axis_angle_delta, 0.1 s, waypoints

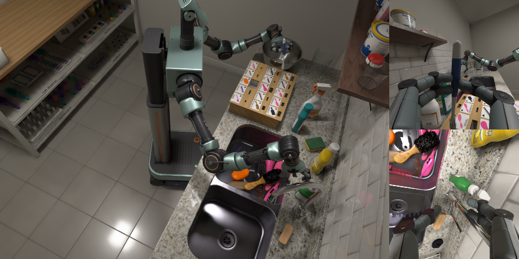R 554 -579 1098, 39 -18 -90, 92 -2 40, 48, tips 0 -33 145, 12 32 147, -12 32 147. L 579 131 1206, 5 -97 23, -97 -10 -21, 7, tips 0 14 129, 12 -10 130, -12 -9 130. Base. Camera 87 -1056 2193, 2 55 -84, 100 3 4

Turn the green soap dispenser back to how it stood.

right position: -0.1 0.1 0.2; rotation: -0.96 0.23 -0.13 0.1; thumb: 0.0 -0.1 0.0; index: 0.0 0.0 0.0; middle: 0.0 0.0 0.0
left position: -0.1 0.2 0.0; rotation: -0.58 -0.82 0.02 0.4; gripper: 0.0; thumb: 0.0 -1.5 -1.2; index: 0.0 1.0 -0.5; middle: 0.0 1.0 -0.5
base: -1.7 0.9 6.4
